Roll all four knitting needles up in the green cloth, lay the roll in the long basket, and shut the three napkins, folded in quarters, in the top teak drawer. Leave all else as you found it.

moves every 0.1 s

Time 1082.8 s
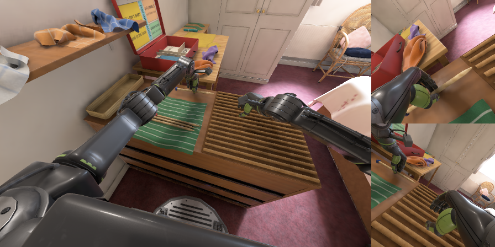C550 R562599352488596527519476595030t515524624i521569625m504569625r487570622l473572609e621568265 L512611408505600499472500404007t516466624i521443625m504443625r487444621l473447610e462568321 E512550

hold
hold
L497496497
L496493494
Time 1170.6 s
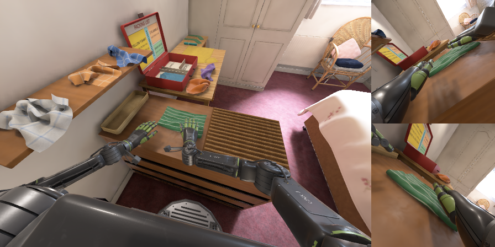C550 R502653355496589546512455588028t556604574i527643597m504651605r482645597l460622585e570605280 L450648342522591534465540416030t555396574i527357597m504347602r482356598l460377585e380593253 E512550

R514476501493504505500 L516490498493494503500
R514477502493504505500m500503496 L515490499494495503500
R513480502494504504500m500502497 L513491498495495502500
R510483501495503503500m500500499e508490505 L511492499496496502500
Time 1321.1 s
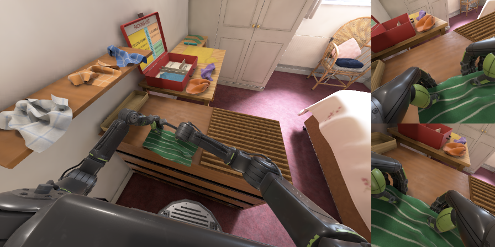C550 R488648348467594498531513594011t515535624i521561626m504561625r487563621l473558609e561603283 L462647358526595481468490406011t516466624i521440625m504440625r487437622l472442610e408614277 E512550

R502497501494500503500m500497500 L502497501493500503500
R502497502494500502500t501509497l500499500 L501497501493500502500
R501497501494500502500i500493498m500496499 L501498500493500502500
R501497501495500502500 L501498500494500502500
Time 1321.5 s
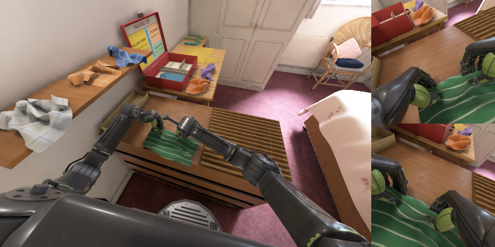C550 R488647348464593489531523592010t515535624i521561626m504560626r487563621l473557609e560602284 L463646358523593471469479407010t516466624i521440625m504440625r487437622l472443609e410612282 E512550

R501498500497500501500e501493506 L501497500496500502500
R501498500498500501500e502492506 L501498500498500501500
L501499499
hold
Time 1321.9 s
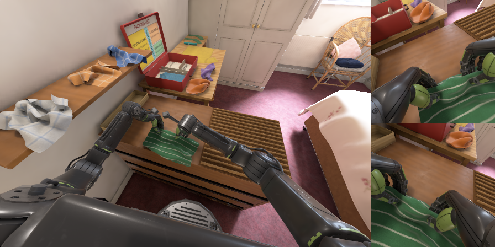C550 R488647348463592487530526592010t515535624i521560625m504560625r487563621l473557609e561600286 L463646358522592469469476408010t516466624i521440625m504440625r487437622l472443609e411611285 E512550

hold
hold
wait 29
R501498499499500500500t501514495i500491497m500496498 L501498499498500501500t500493498i499503499r500501500
R501497499498500501500t501515495m500495498 L501497499497500501500i499504499
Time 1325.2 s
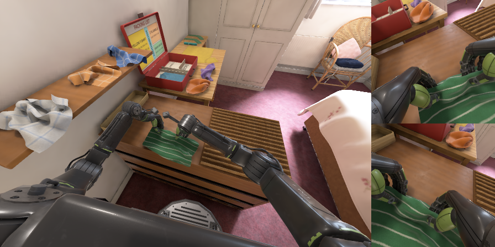C550 R488647348463592486530526592010t516535624i521560625m504560625r487563621l473557609e561600286 L463646358522592468469475408010t515465624i521440625m504440625r487437622l472443609e411611285 E512550

R500496499497500501500 L500496498497500501500
R500495499496500501500e500493506 L500496498496500502500r501502499
R500495499496500501500t501515495i499490497l500499500e502490507 L500495498496500502500m500503499
R501496499496500502500e502491506 L500495498495500502500
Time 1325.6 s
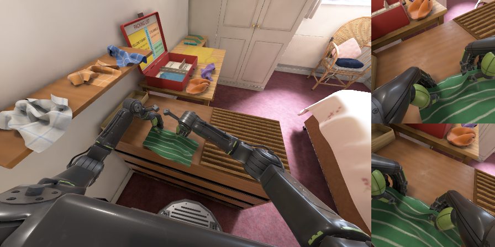C550 R488645348462591482530531590000t516543621i521556624m504557624r487563621l473557609e561597288 L462645358520591463470470410010t515465624i521441625m504440625r488438621l472443609e412609288 E512550

R501497499496500502500l500499500e501492505 L500496498495500502500
R501498499495500502500t501508497m500498499l500499500 L501497499495500502500r499500500
R501498500495500502500i499494498m500498499e499492506 L501499501494500502500t500493498
R502499502494500502500l500499500 L502500502494500502500t500492498
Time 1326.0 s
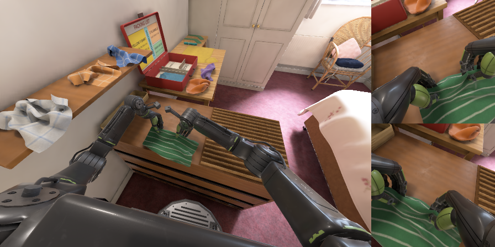C550 R488645348459588475529539588000t515543621i521556625m504556624r487563621l473556609e562594290 L462644357517588455471461413010t515465624i521441625m504440625r487438621l472443609e414608291 E512550

R503500504494500502500i500493498m500498500e496490507 L502500504494500502500t500493498
R502500505493500502500e495489506 L503500505493500502500l501501500
R503500505493500502500t502509497e493489507 L503500505492500503500r501501500
R503501505493500502500i499493497m500498499l499499500e493490506 L503500505493500503500
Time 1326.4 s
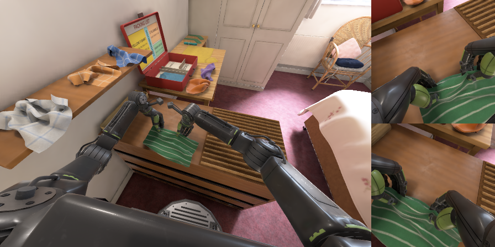C550 R488645350456583466527549583000t515544622i521556625m504555624r487563621l473555609e560590293 L463644359514583445472450418009t515465624i521441625m504440625r487438621l472444609e419605297 E512550

R503501506494500502500e492491505 L502500506493500503500
R503500505494500502500i499492497l500499500e491491505 L502501505493500503500
R503501505495500502500e491492504 L503502505494500502500
R503502504495500502500e490492504 L502502504495500502500
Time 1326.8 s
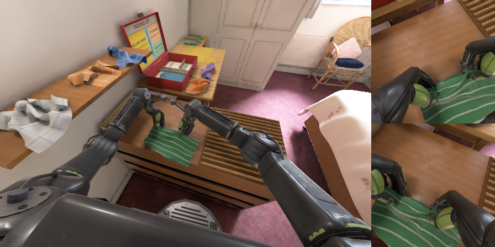C550 R489646352454578458526557578000t515544622i521556625m504555624r487563621l473554609e557586295 L464645361511577437474441423009t515465624i521441625m504440625r488438622l472444609e424601303 E512550

R502502503495500502500e488492504 L502503503495500502500t500492498i500504499
R502502504495500501500 L502503504495500502500t500490497i500505498m501504499
R502503504496500501500 L502504503495500502500t501488496i500506498
R502503503496500501500 L502503503496500502500t501486496i500506498m500505499r500502499
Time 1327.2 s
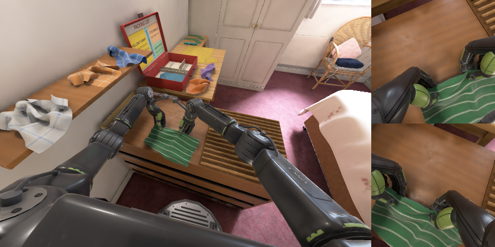C550 R490648354452573452524564573000t515544622i521556625m504555624r487563621l473554609e551584296 L464647363509571431476434429008t516465624i521442625m504440626r488437622l472444609e429598308 E512550

R502502502497500501500e488492503 L502502502497499502500t501485495i500507498m500505498
R502500501498501501500e491493504 L502501501497499502500t501483494m500506497
Re495496502 Li499507498l500501500
hold
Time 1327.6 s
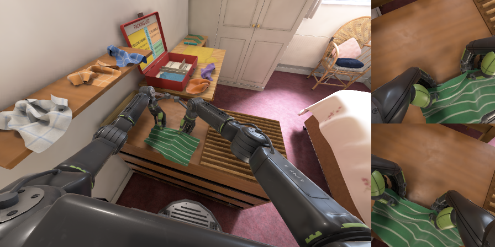C550 R490649355451571450524567571000t515544622i521556625m504555624r487563621l473554609e548581297 L465648364509568428478430432007t516465624i521444625m504440626r488437622l473444609e432596310 E512550

hold
Lm500504499
L500499499t501495499i500503499m500500501
Lt501499500i500501500m500499501r500499500
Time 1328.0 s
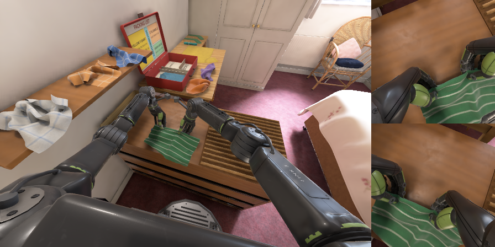C550 R490649355451571450524567571000t515544622i521556625m504555624r487563621l473554609e548581297 L465648364508569428478431432000t515458623i520445625m504445624r488439621l473445609e432596310 E512550

Ll500501500
Lt500498499i500502499m500501500
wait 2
R500498498 L500498498
R500498497t501506498i500493498m500499500l500501500 L500498497t500499500i500501500m500499500l500499501
